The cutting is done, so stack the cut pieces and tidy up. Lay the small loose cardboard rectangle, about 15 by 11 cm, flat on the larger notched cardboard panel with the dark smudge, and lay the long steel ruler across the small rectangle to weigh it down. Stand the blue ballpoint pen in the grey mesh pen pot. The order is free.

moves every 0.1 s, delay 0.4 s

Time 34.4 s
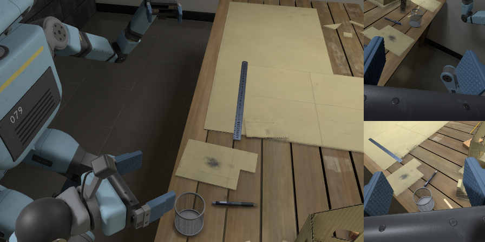C544 R491612329580518557558500419094e405689284 L488622505514511402402490485094e425697574

hold
Re493493491
Re481482477
Re473474469
Re472470470
Re473468473
Re475467476
Re477467479
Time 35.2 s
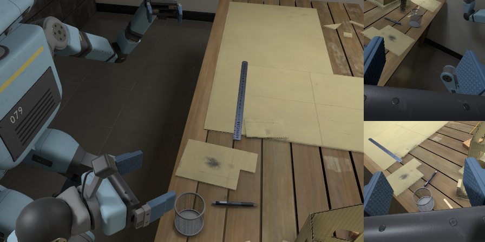C544 R491612329580518557558500419094e398682276 L488622505514511402402490485094e425697574

R500500500e479467482
Re481468485
Re482469487
Re483471489
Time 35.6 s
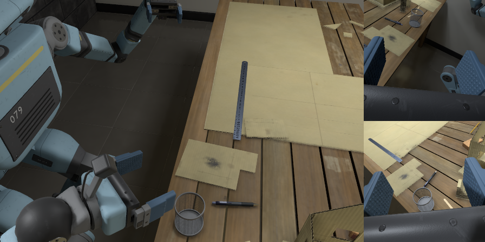C544 R491612329580518557558500419094e387668265 L488622505514511402402490485094e425697574

Re486474492
Re491482495
hold
hold
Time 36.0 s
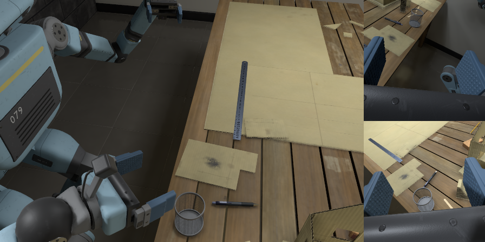C544 R491612329580518557558500419094e381657260 L488622505514511402402490485094e425697574

hold
hold
R503505503499501502460 L502503496501498501460
R507512506499502504460 L506507491502496502460
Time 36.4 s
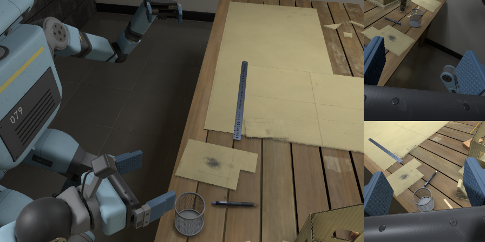C544 R491612329580518557558500419094e377650258 L488622505514511402402490485094e425697574

R512520511498504507460 L510512485504494504460
R517528515497506510468 L514516479505491506460
R521535519496508513500 L518521473506489507460
R524541522495509515500 L520524470507487508473
R525542523495509516500 L520525469508486509500
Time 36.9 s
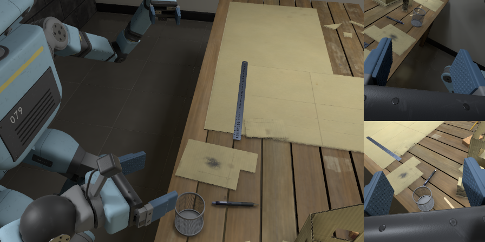C544 R493615330580522555556502417071e380650259 L489624503518514403403488481056e425695575

R524542523496509516500 L520524469508486509500e514483503
R523542523495509515500 L520524469508486509500e520488495
R524542523495509515500 L520525469508485509500e524492490
R524542523495509516500 L520525469507485508500e528497483
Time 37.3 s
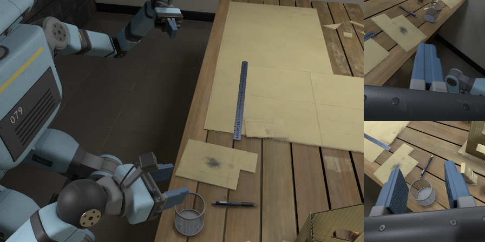C544 R501629338580539545547506412050e391652262 L496632492530524408408481465000e426691578

R523542523495509516500 L520524469507486508500e531502476
R523542523495509515500 L520524468508486509500
R523542523495509515500 L520524468508486509500
R522542523495509516500 L519525469508486509500
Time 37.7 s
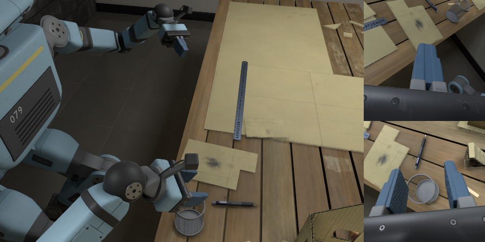C544 R513650350572563530531510405050e412656274 L506645477545542421423474442000e437685575

R522541523495509516500 L519525469508486509500
R522541522496509515500 L519524469508486509500
R521542521496508514500 L519524469508486509500
R518539519496507512500 L518524469508486508500
